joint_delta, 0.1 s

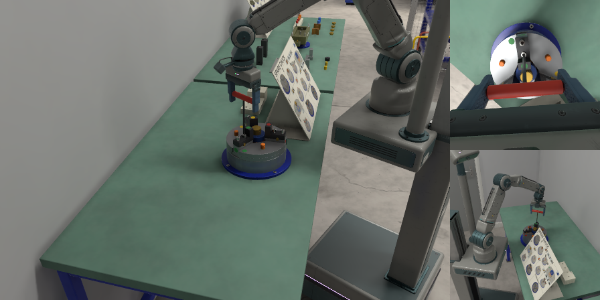R joints -69 32 -19 90 11 61 -36, 374 445 1085, 0 -2 -100, 99 -14 0, 95. Torso joints 595. Base. Camera -357 1366 1679, 56 -62 -55, -76 -65 -4

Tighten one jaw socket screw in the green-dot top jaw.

R536495553499464493252490 B500500500
